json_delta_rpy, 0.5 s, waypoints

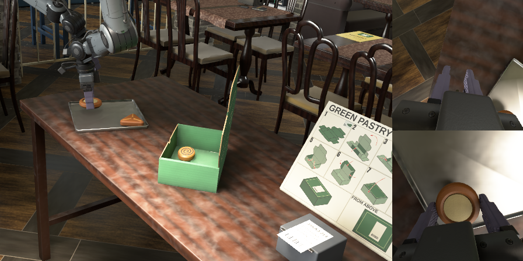R 248 93 821, 10 -7 -99, -57 -82 0, 76. L 373 252 899, 45 0 -89, 0 -100 0, 28. Base. Camera -719 -1366 1545, 66 62 -43, 71 -70 9

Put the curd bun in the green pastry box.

{"right": {"position": {"x": 17.3, "y": -106.8, "z": 70.6}, "rotation": {"roll": 0.0, "pitch": 0.2, "yaw": -3.5}}, "left": {"position": {"x": 0.0, "y": -0.3, "z": -0.1}}, "base": {"forward": 0.0, "left": -0.1, "turn_left": 0.0}}
